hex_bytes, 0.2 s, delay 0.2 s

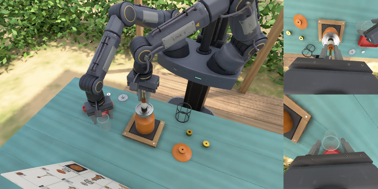R -208 639 464, 0 100 0, -93 0 -36, 68. L -10 495 454, 0 100 0, -92 0 40, 21. Base. Camera 710, -3 72 70, 100 4 0

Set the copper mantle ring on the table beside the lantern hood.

8047FC72680080080060E801800754800800800D93800800800
